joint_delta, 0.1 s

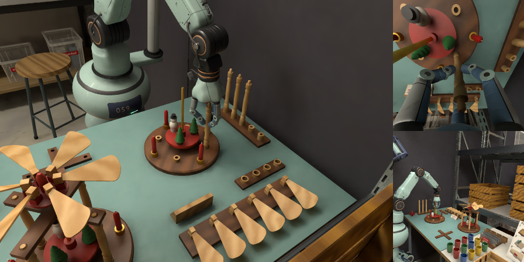R joints -13 21 101 1 47 -51, 464 122 930, 1 6 -100, 46 88 6, 13, tips 0 -15 147, 13 7 148, -13 7 148. Torso joints 236. Base. Camera 1016 -296 1432, -65 44 -62, 54 84 4

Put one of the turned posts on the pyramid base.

R500500500500500500521t500487499i510506499m490506499 B500500500
